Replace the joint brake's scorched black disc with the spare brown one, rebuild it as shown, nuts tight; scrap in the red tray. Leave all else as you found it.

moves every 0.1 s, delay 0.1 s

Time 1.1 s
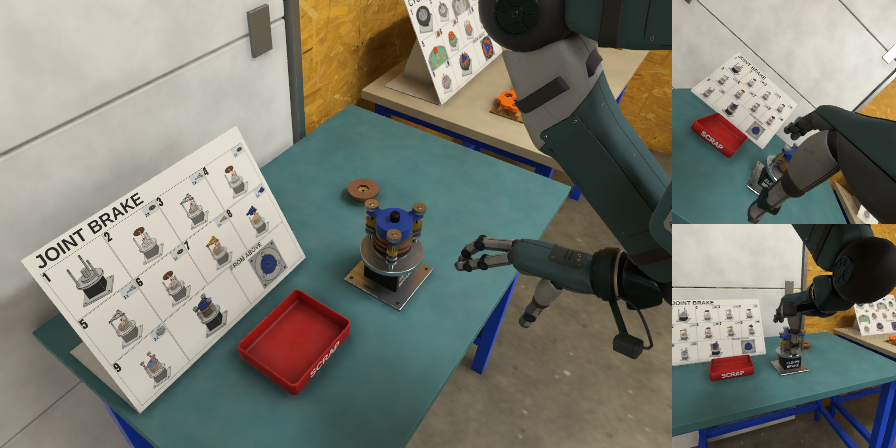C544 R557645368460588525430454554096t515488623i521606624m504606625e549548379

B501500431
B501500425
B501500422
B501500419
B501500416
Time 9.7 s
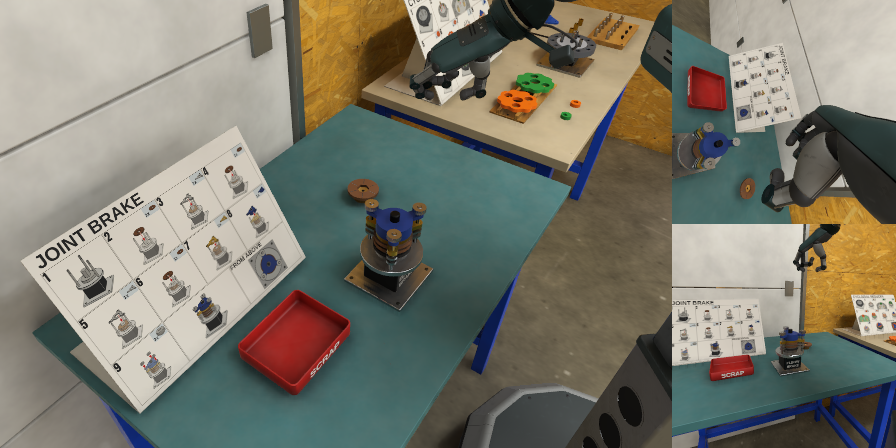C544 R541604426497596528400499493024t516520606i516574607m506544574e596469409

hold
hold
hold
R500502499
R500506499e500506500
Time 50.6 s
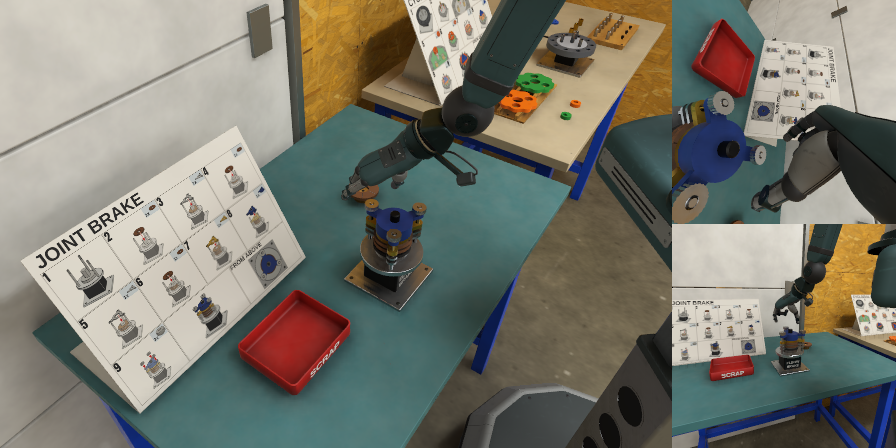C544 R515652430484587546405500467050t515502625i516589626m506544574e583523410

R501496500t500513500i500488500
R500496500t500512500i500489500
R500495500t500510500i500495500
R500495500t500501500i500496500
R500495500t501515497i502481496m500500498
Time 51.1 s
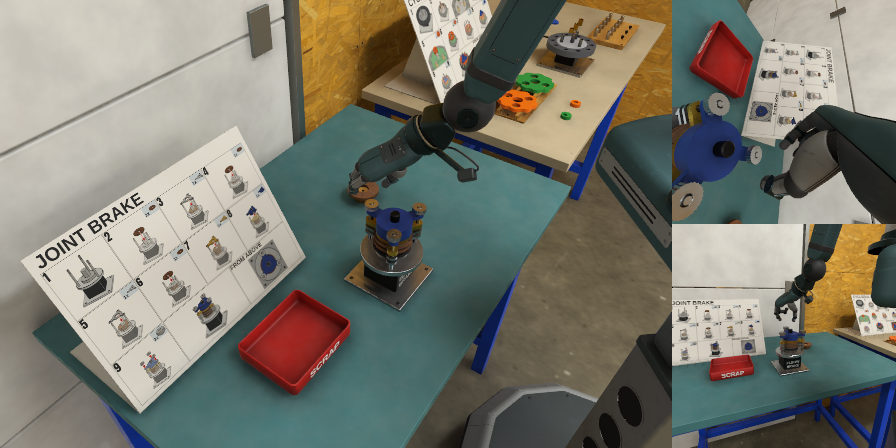C544 R515649430484587546405500467026t515518625i516575626m506544574e585521410

R501495500t500500499i500498500m500500501
R501495500t499500500i499504500m500500501
R501495500t499496501m500500501
R500496499
R501497498
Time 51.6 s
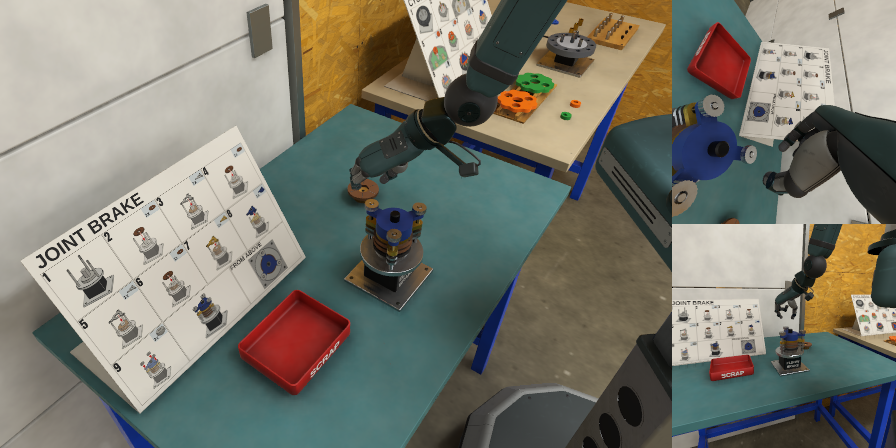C544 R515647430484587546406500467022t515521624i515572625m506543574e586519409

R501500497
R501502497
R501504497500500500500
R501505497
R501505497500500500500
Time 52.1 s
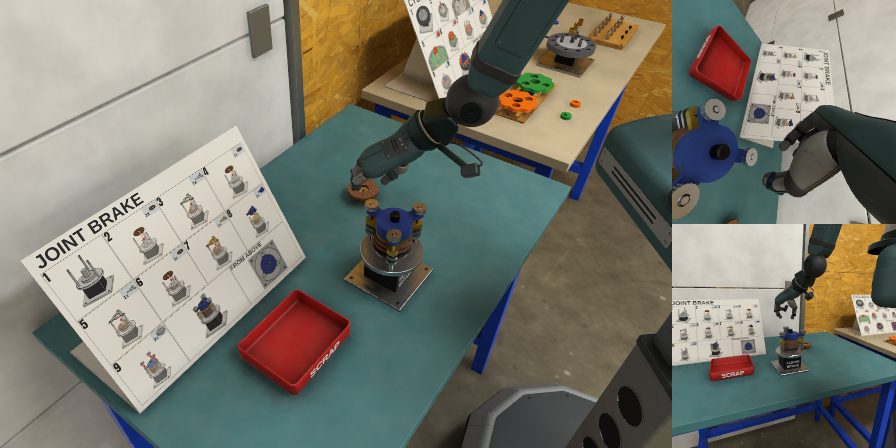C544 R515647429484587546406500467022t515521624i515573625m506543574e586519409

R501505498
R501505498
R501505498500500500500
R500505498
R500505499
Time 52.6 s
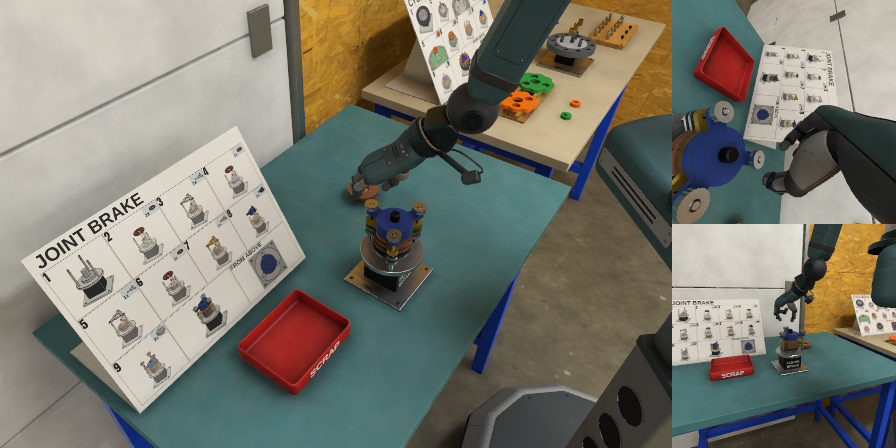C544 R516650427484588545406500467022t515521624i515573625m506543574e584522409

R500505499
R501505499
R501504499
R501504500
R500507500
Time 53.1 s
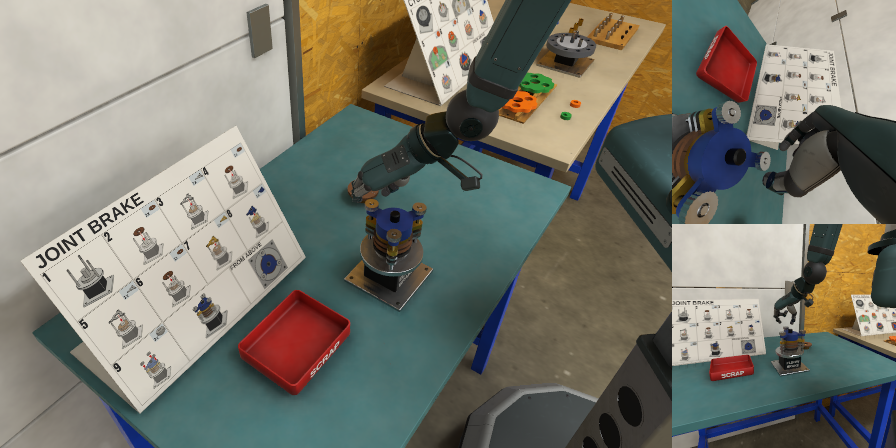C544 R516653427484588545406500466022t515521624i515573625m506543574e583523409

R500511500500500500500
R500511500
R500509500
R500505500
hold
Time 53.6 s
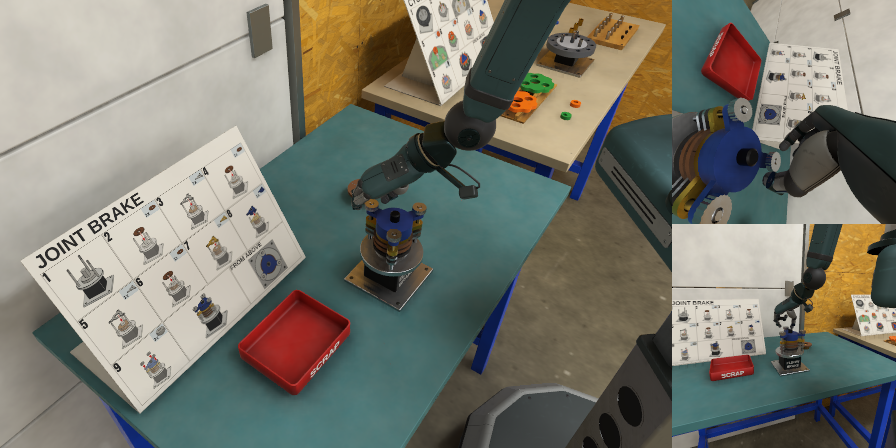C544 R516658427484588545406500466022t515521624i515573625m506543574e580527410

hold
hold
R496500512500502500500t500505500i500496500
R494500523500504500500
R504500519500504500500
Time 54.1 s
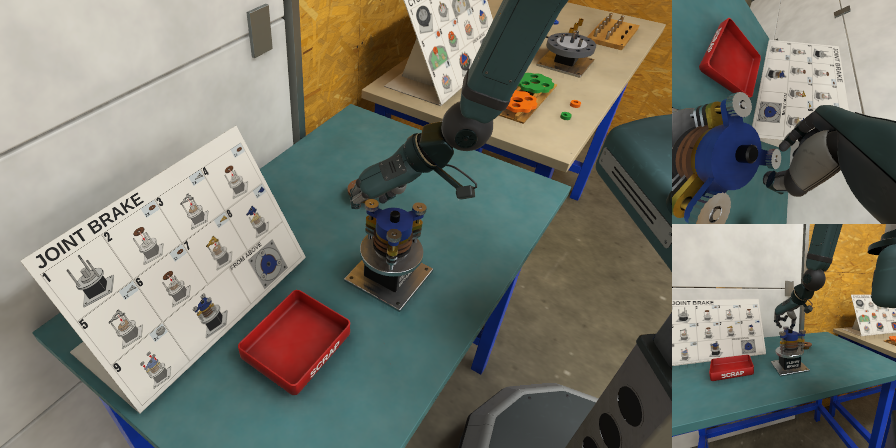C544 R515658431485588546405500469018t515524624i515570625m506543574e580528412

R517499505i500499500
R522499483500498500500t501506499i501494499m500500498
R518500469500494500500t500502500i500499500m500500499
R505502467500493499500t500506499i502488498m500500498
R493500473500494499500t501510497i504477496m500500497
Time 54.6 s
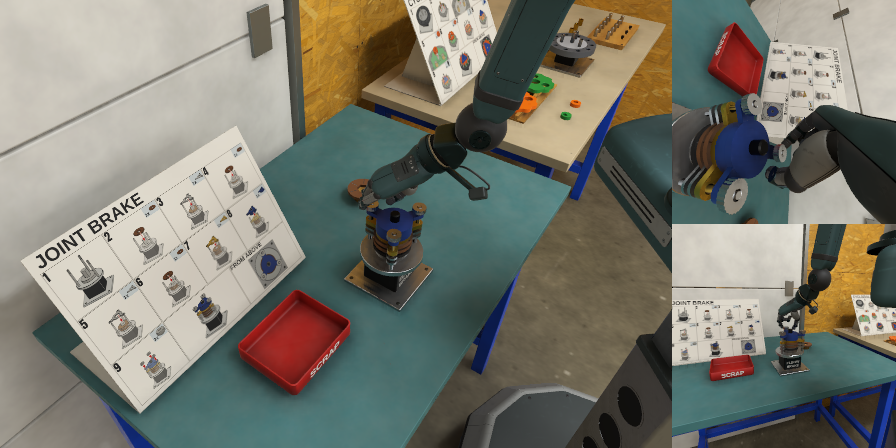C544 R521658424483588545406500465013t515529624i515571625m506543573e581526409

R480499486t501512497i502482496m500500497
R474500498t500493502i499504502m500500502
R476500516500502500500t499489503i498510503m500500502
R484500530500506500500m500500502
R498501534500507500500t492489502m500500502
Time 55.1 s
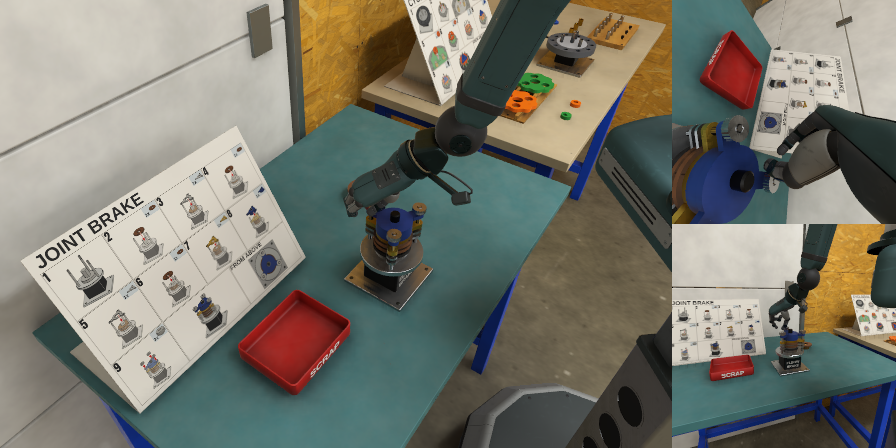C544 R511657424483588545407500464003t527536622i515566625m506543572e579528407

R511503530500505500500t487482504
R526504517500503499500t487475506
R529500501t492482502
R523499480501497501500t498498500
R515501468501494500500t502504500
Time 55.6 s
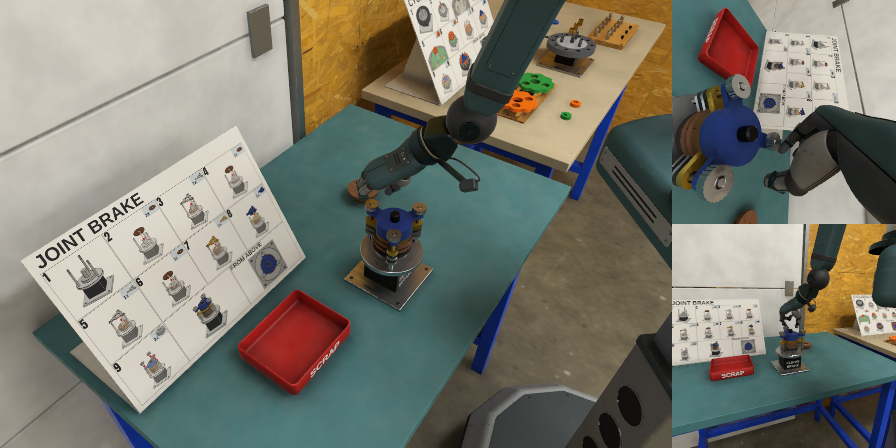C544 R519657431485587546405499470023t512520625i514572626m506543574e581526412

R505503466500493499500t503506500
R494503471500494498500i503487499
R479500486500496499500i501492499
R474500499i500498500
R477500517500503500500t501501500
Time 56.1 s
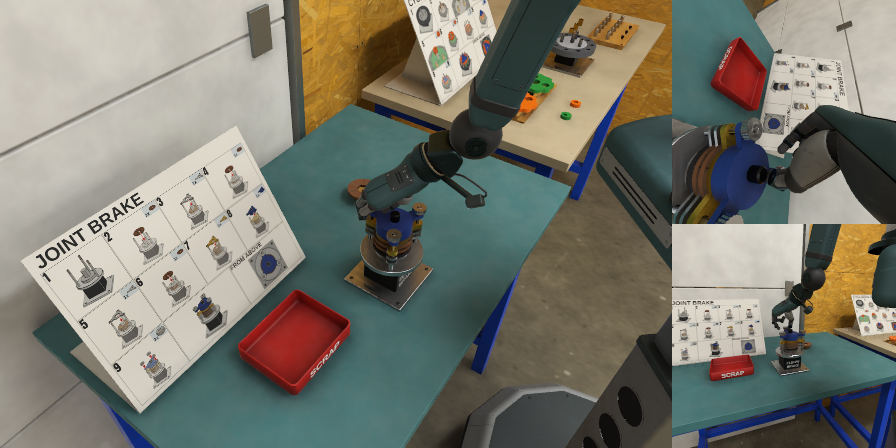C544 R514658421482588545407501462015t515525625i515567625m506543574e579527407

R484499530500506501500
R494501533500506501500t494505499i500501500
R504504527500505501500t489507499
R517503513500503500500t492510498
R527498499t498502500
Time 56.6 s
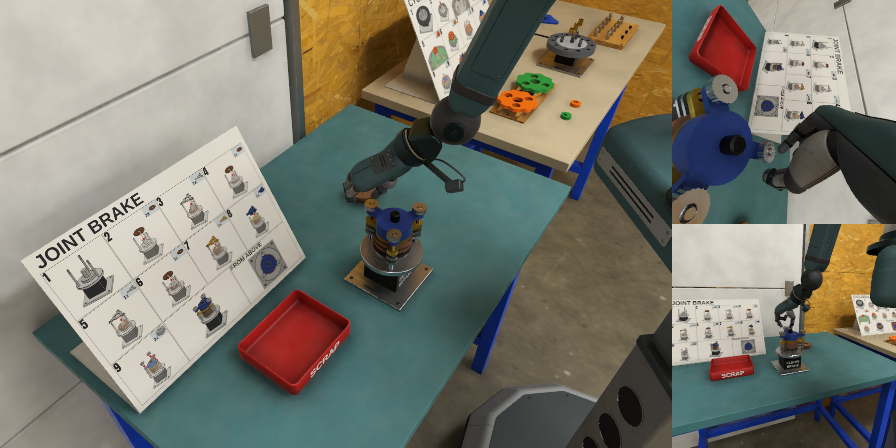C544 R514658434487588545404501471014t516526624i515568626m506543574e580528413

R525498482501497501500
R516500469500494500500
R504502466500493499500i502493499
R493500473500494499500i503485498
R481499487i501493499
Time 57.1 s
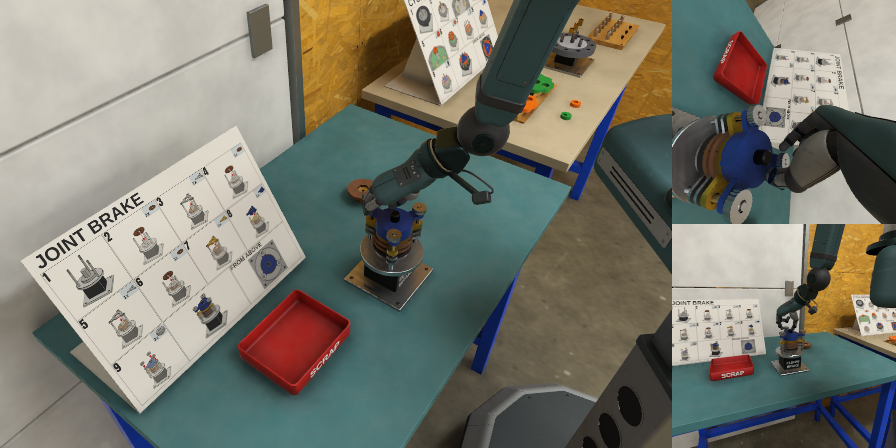C544 R519657422482588545407500463015t514526625i516568625m506543574e580526407

R474501499i500499500
R476501516500502500500
R484499530500506500500i499501500
R495501533500506501500t494505499
R504503527500505502500t490507499
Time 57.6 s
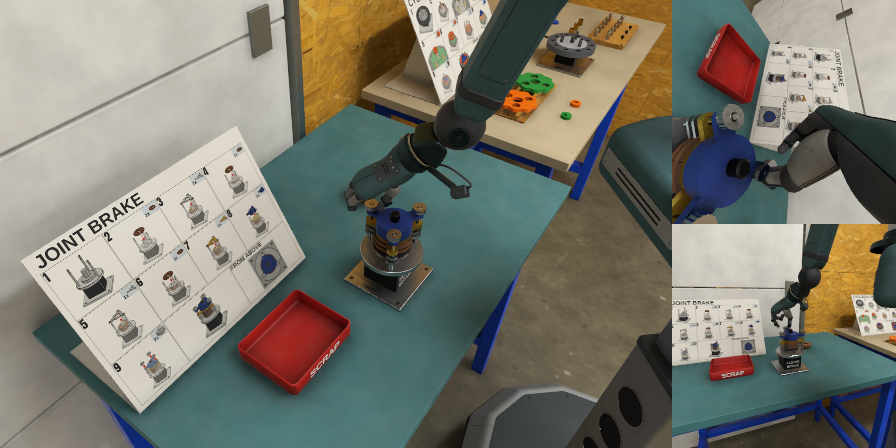C544 R512657430485588545405501468021t520520625i515567625m506543574e579528411

R517502512500503501500t493508498
R526498498t498502499
R525499482501497500500t499500500
R517501470500494500500
R504503466500493499500
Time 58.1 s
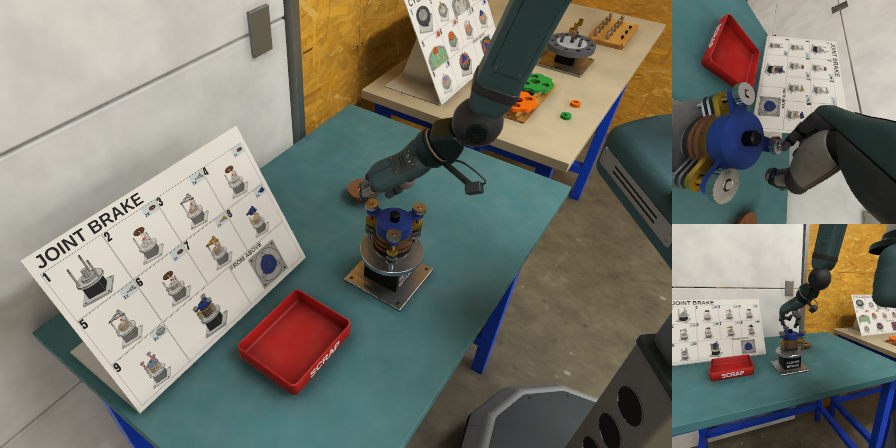C544 R520658428484588545405499468020t515526624i513580626m506543574e581525410

R495500472500494499500i503485498
R492499486i501493499
Ri500499500
R498501498
hold
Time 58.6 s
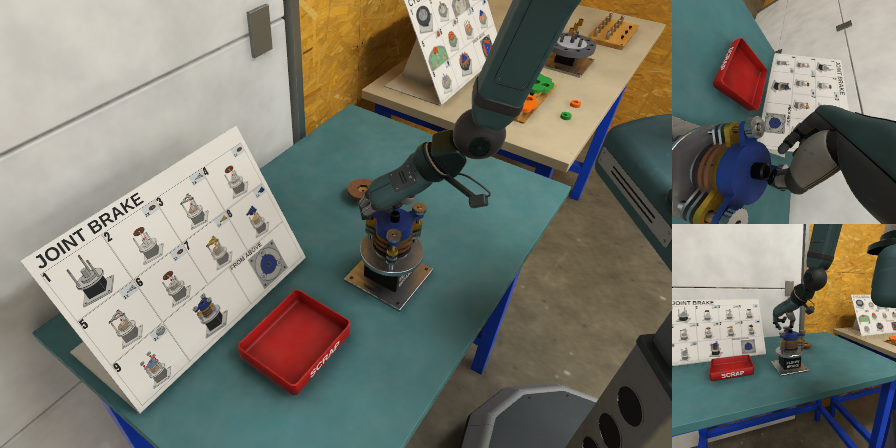C544 R518658421482588544407500463014t514526624i515567625m506543574e580526407

Rt502500500
hold
R494500501
R484500501500500500500t503500501
R478500510500501500500
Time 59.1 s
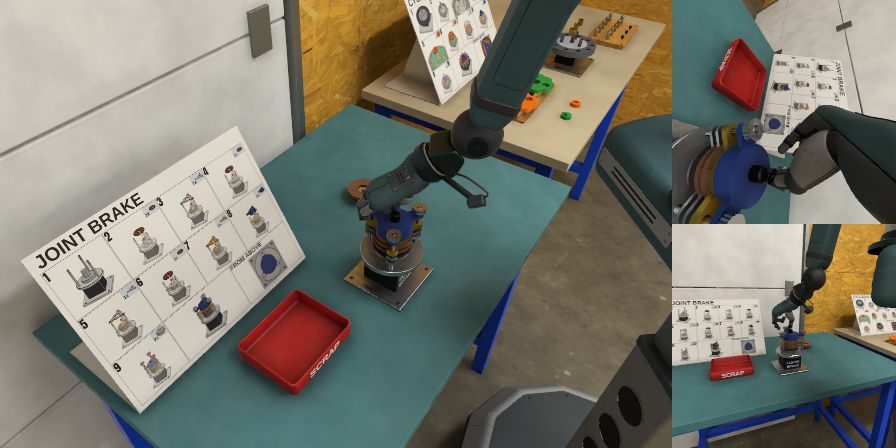C544 R517658421482588544407500462015t515526624i515567625m506543574e580526406

R480500526500504500500t500500501
R490499534500506501500t496501499
R501503532500506501500
R510505524501504501500t478501501
R519504511501502501500t485506499
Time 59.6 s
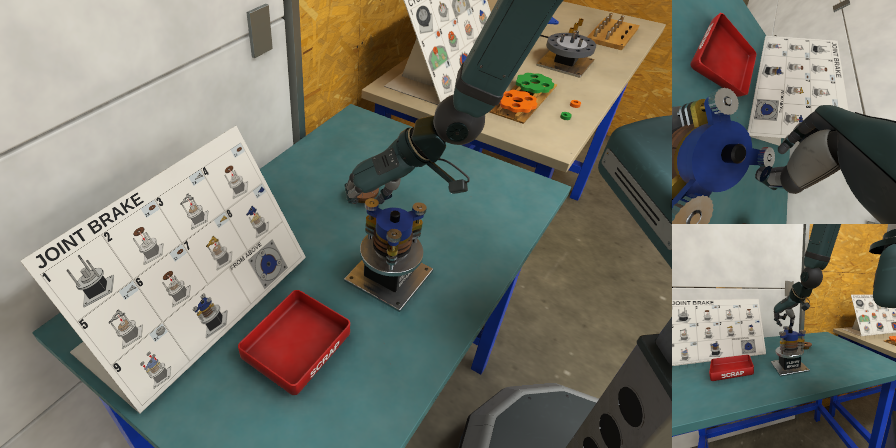C544 R514658433487588545404501471016t517524624i515567625m506543574e580528412

R525499491501499501500t497502500
R523498472501495501500t501500500
R510501467500493500500t503499500
R498502467500493499500i502487499
R486499479500495499500i502485498
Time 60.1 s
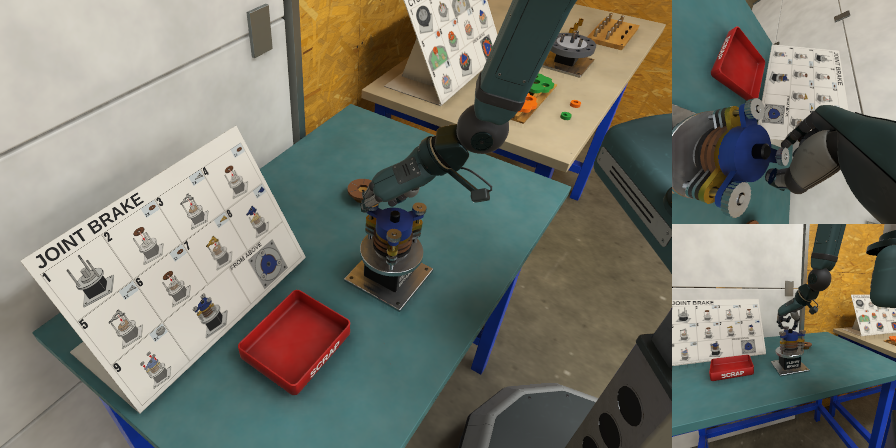C544 R520658423483588545407500464016t515526624i515570626m506543574e581525408

R477499492i501496499
R475500507500501500500i500501500
R479500525500504500500
R490499533500506501500t497503500
R501502531500506501500t492503500
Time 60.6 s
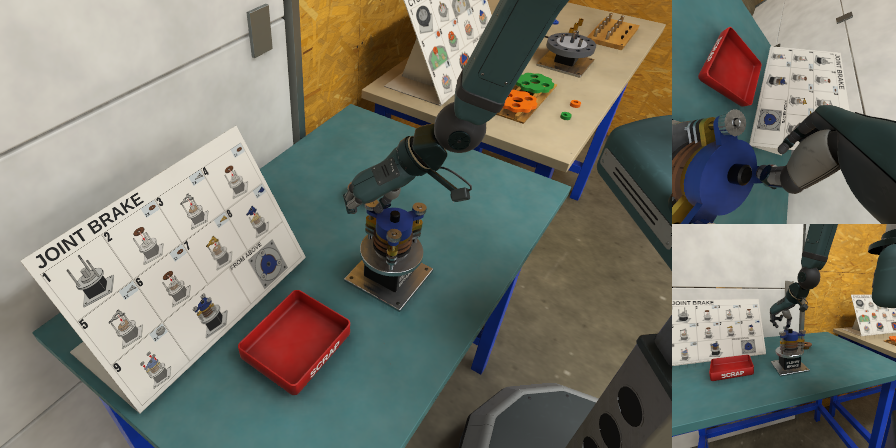C544 R513657428485588545406501467022t529519624i515567625m506543574e579528410

R509503522500504501500t488508500
R522501507t493506499
R526497490501499501500t497502500
R522499474501495501500t499500500
R510502467500493500500
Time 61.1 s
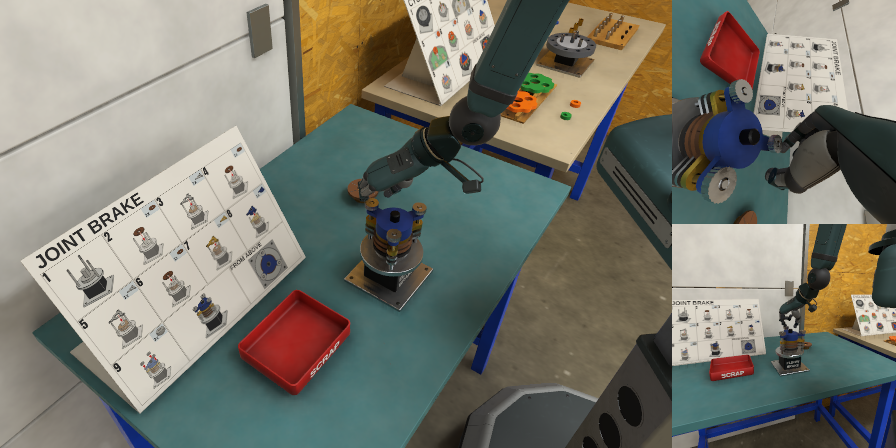C544 R520657430484587546405499469019t515526624i513578626m506543574e581526411

R498502468500494499500i502488499
R487499479500495499500i502486498
R477500492i500497499
R474501507500501500500i500501500
R478500525500505500500
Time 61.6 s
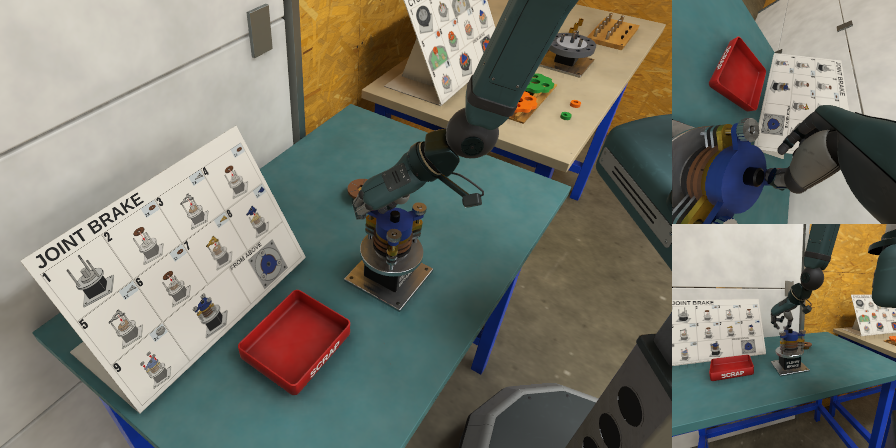C544 R513658422483588544407501463016t518524625i515567625m506543574e579527407

R490498533500506501500
R501502531500506501500t491502500
R509504524501504501500t486503501
R521502509501502501500t489506499
R526498489501499501500t495502499
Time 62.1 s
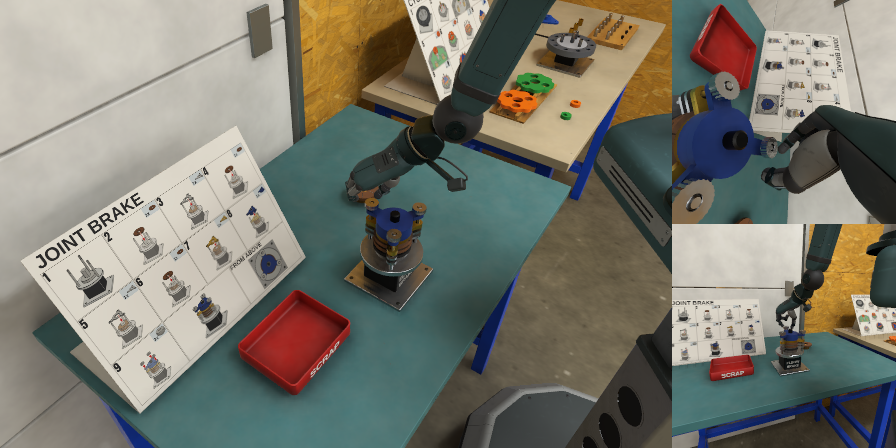C544 R516658434487588546404500471015t517525625i515568625m506543574e581527413

R523499472500496500500t498501500
R510501467500494499500
R498501469500493499500i502487499
R486499480500495500500i502486498
R477500492i500496500
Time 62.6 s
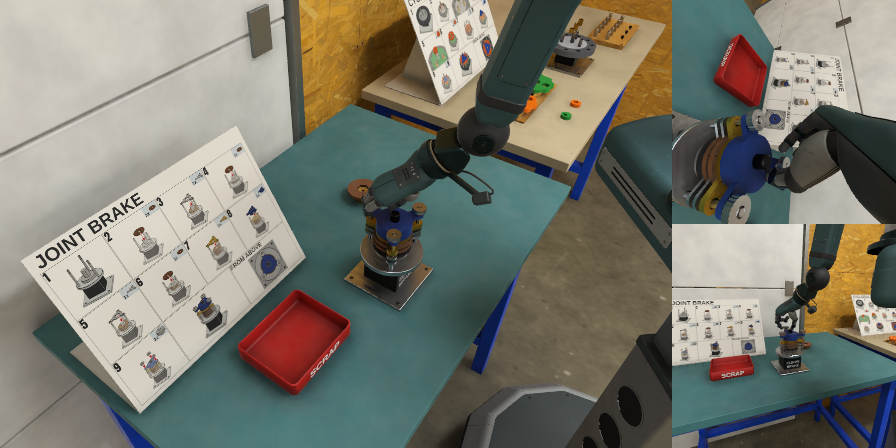C544 R518657421482588545407500463014t515526625i515567625m506543574e580526407

R474501507500500500500i500501500
R479500524500504500500
R490498533500506501500i500501500
R501502532500506501500t492502500
R509504524501504501500t485505500
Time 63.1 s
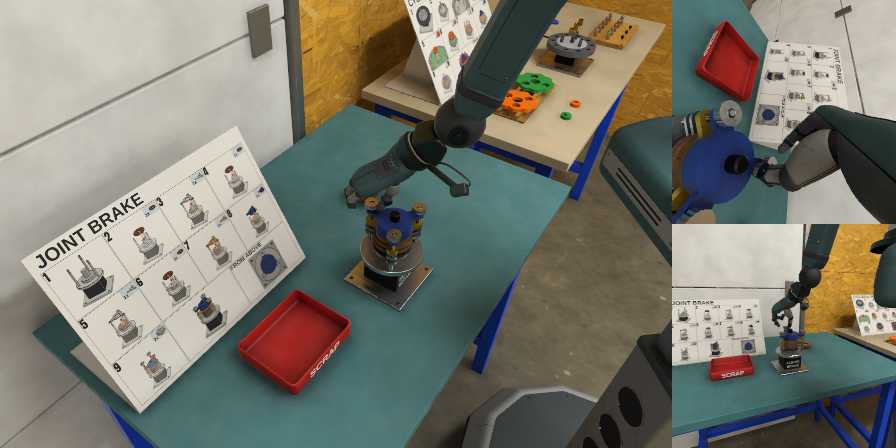C544 R512657431486588545405500469019t521521625i515568625m506543574e580528411

R521502508500502500500t491506499
R526497489501499501500t496502499
R523498473500495501500t499500500
R510502467500493500500
R498502468500493499500i502487498
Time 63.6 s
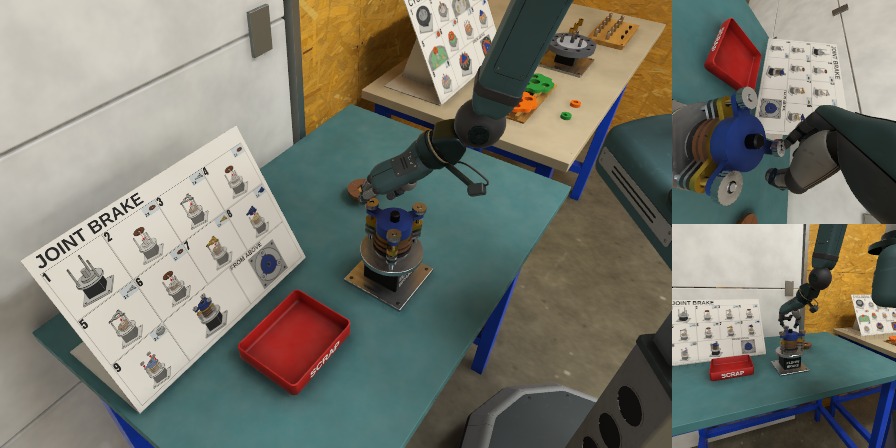C544 R520657426483588545406500466020t515526624i514578626m506543574e581525409

R492499479i502486498
Ri500497500
Ri500501501
R499500498500500500500
hold
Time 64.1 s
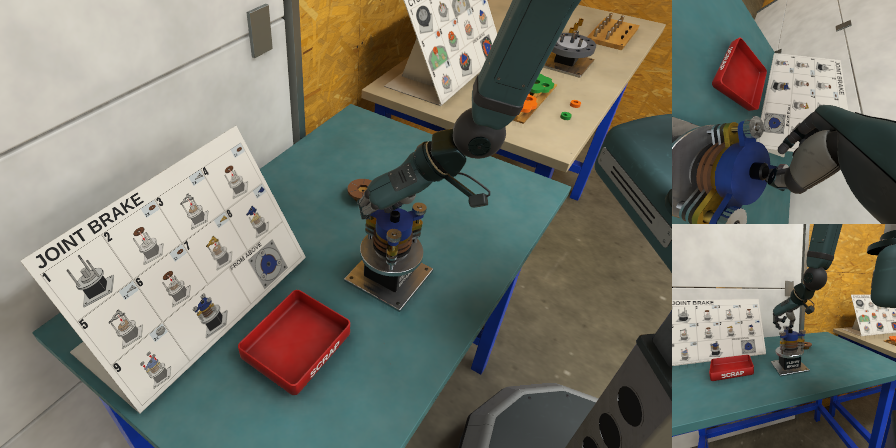C544 R518657421482588544407500463015t514526624i515568626m506543574e580525407

Rt502500500
R499501500
R490500500
R480500503
R478500518500503500500
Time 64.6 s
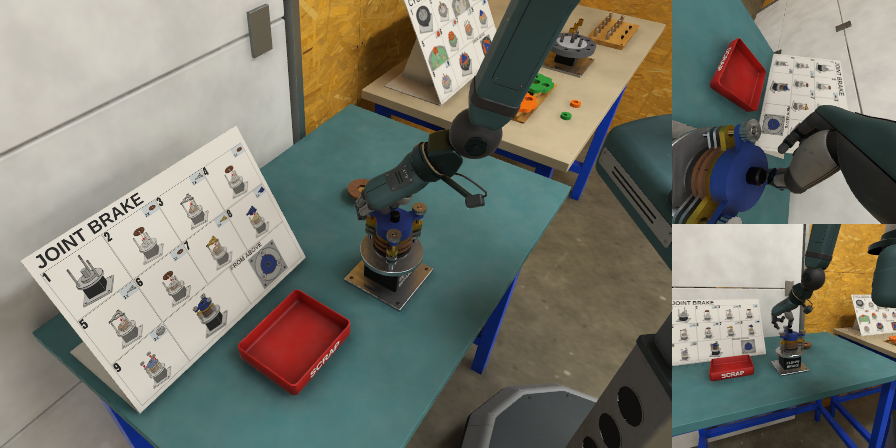C544 R514657421482588544407500462015t516525625i515568626m506543574e579527406

R484500532500506500500t499500500
R496499534500506500500t494502500
R506503528501505501500t486500501
R513504519t478504500
R524502502
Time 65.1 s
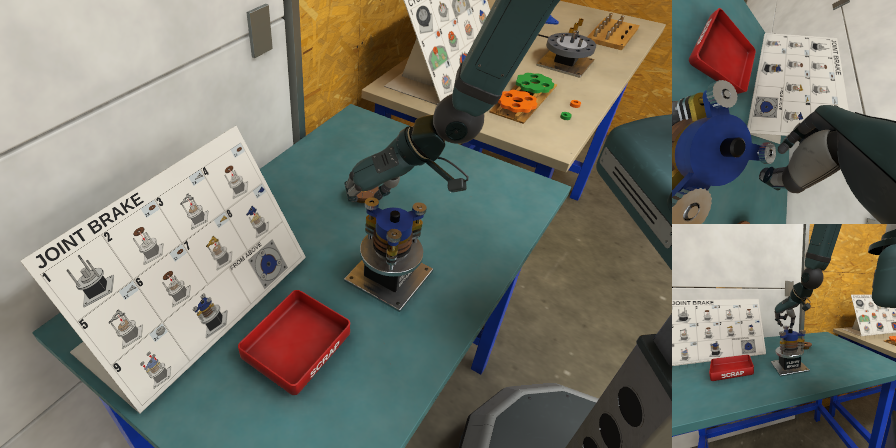C544 R515658434486588545404500471016t517525625i515568626m506543574e580527413

R525498480501497501500t498501500
R518499468500494500500
R504502467500493499500t502500500
R492500474500494499500i502485498
R481499486i501492498
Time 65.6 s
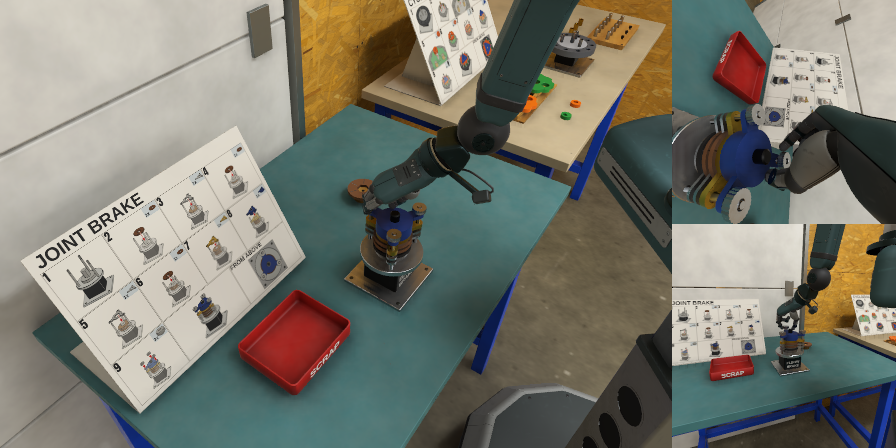C544 R519657422482588545407500463015t515526624i515569626m506543574e580525407

R475500498i500498499
R476501516500502500500i500501500
R483500530500506500500
R496499533500506501500
R505502528500505501500t487504501
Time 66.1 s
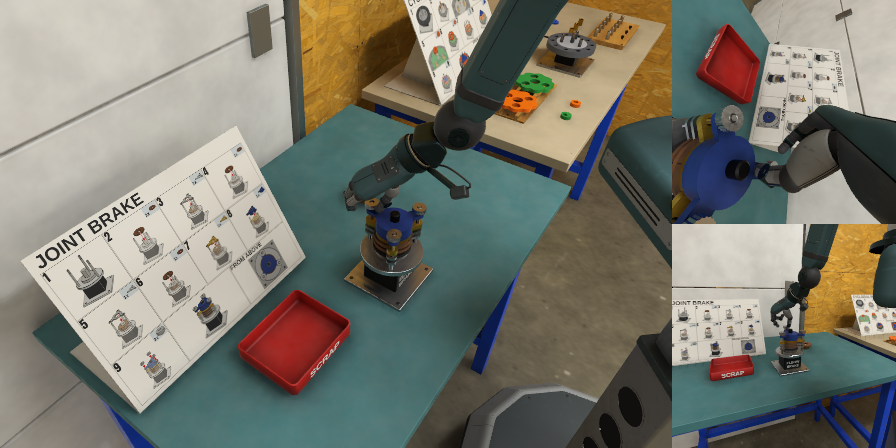C544 R512657430485588545405500468022t523518625i515567625m506543574e579528411

R516503514500503501500t489510499
R525499499t497503500
R525498481501497500500t499501500
R517500469500494500500t501499500
R504502467500493499500
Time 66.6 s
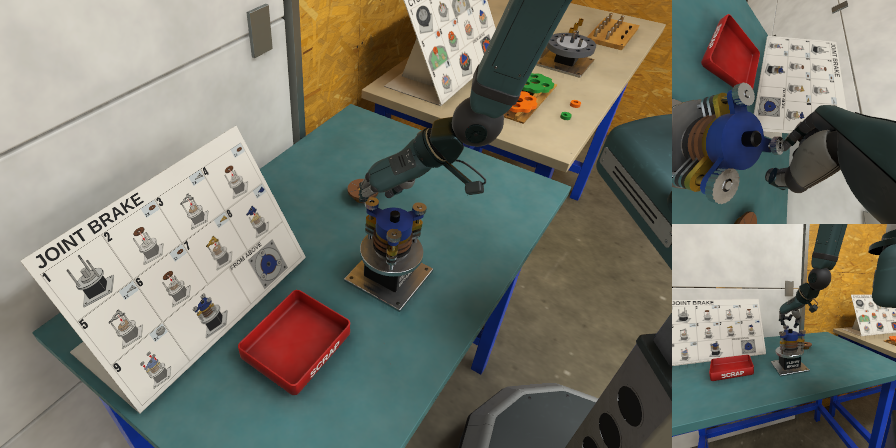C544 R520657428484588545405499468020t514526625i513579626m506543574e581525410

R493500473500494499500i503486499
R481499487
R474500499i500499500
R476501516500502500500
R484499530500505500500
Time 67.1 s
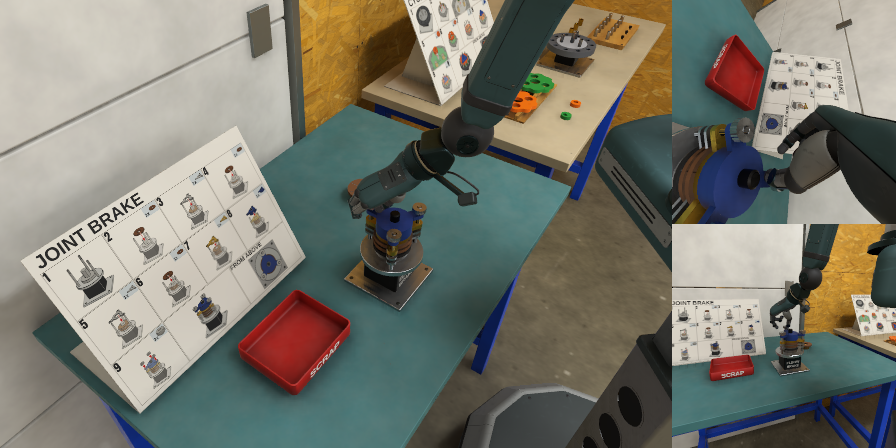C544 R512657423483588545407501464017t522523625i516567625m506543574e579527408

R496499533500506501500t494503499
R505502528500505501500t486505500
R517503513500503500500t491510499
R525498498t497503500
R525498482501497501500t500499500
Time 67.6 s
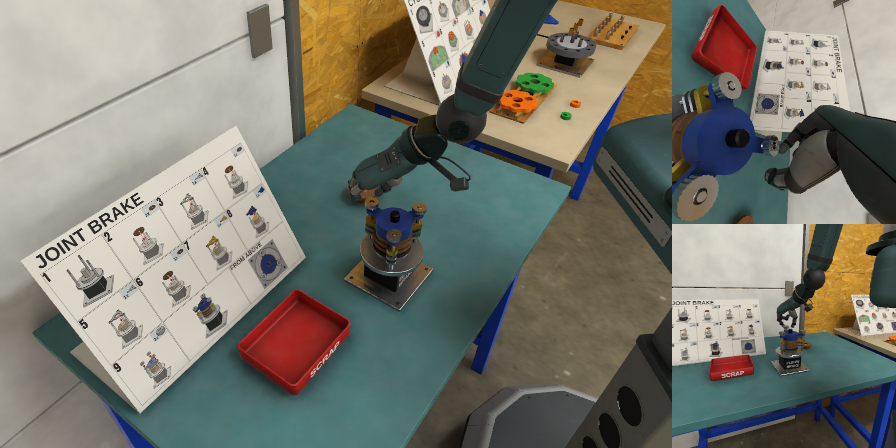C544 R518657433486588546404500471013t513527624i516567625m506543574e581526413

R517500470500494500500t502499500
R504503468500493499500t501499500
R492501474500494499500i502488499
R480500487i500495499
R474500499i500499500
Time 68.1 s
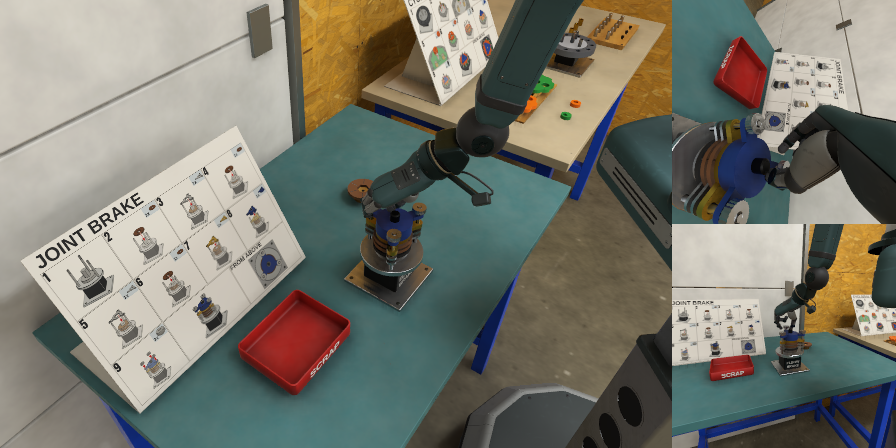C544 R517657421482588545407500462014t515526624i516567625m506543574e580526407

R476500516500503500500i500501500
R484499530500506501500
R496499533500506501500t494502500
R506502528501505501500
R516503514500503500500t489510498
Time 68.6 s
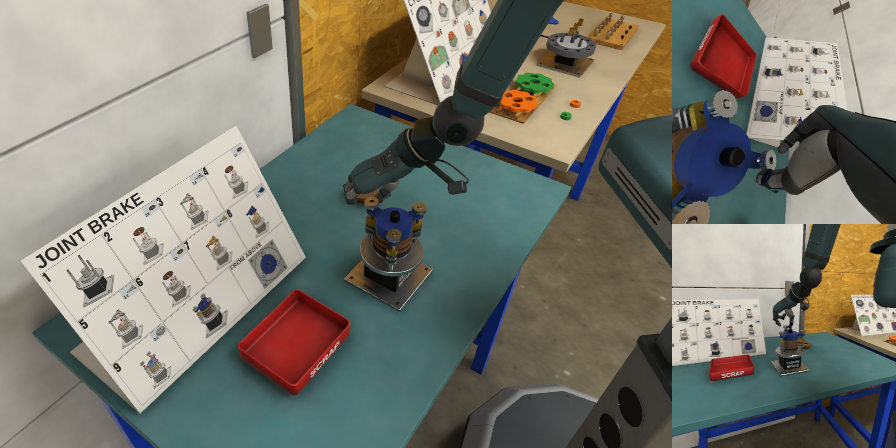C544 R513657433486588545405500470017t517523625i516568625m506543574e580528412

R525499499t497503499
R525498481501497501500
R517500470500494500500t502499500
R504503468500493499500
R493500475500495500500i502488499
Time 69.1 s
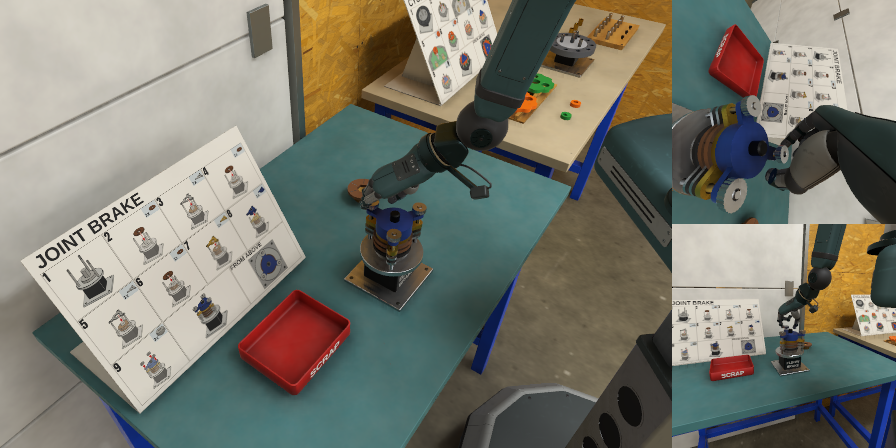C544 R521657424483588545406500465016t515526624i515571626m506543574e581525408

R491499487500497500500i500495500
Ri500499500
Rt500500501
hold
hold
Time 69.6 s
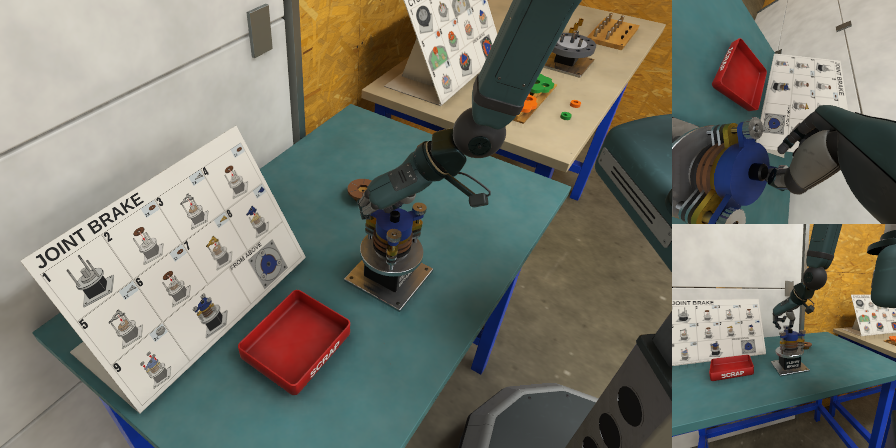C544 R518657421482588544407500462014t514526625i516567625m506543574e580525406

Rt501500500
R494500500
R484500500
R478500510500501500500
R479500526500504500500
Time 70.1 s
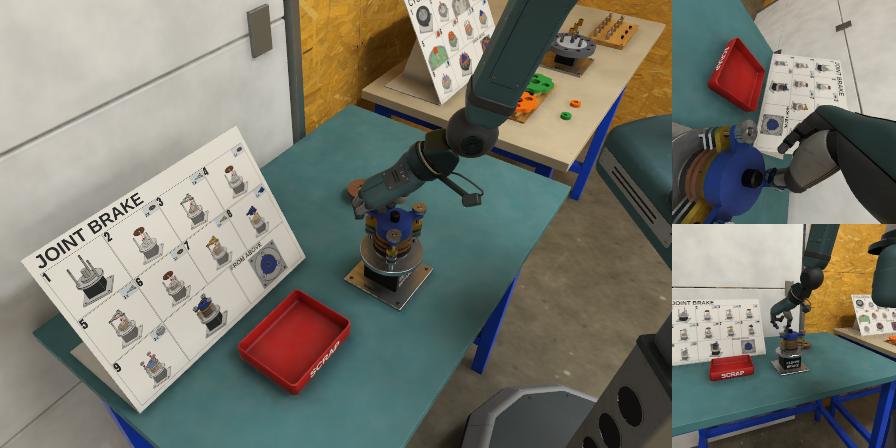C544 R513657422483588544407500463015t517525625i516567625m506543574e579527407

R490500534500506500500
R502501532500506501500t491501500
R510503524501504502500t484504500
R521502509t491506499
R525498489501499501500t496502500
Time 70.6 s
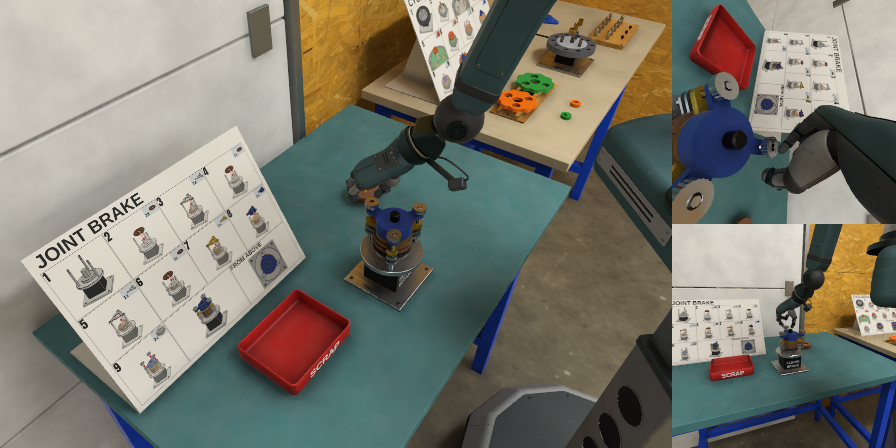C544 R515658434486588545404500471015t517525624i516567625m506543574e580528412

R523499473500496500500t499500500
R511501467500494499500i500499500
R498502469500493499500i502489499
R485500481500495500500i501488498
R477500493i500497499
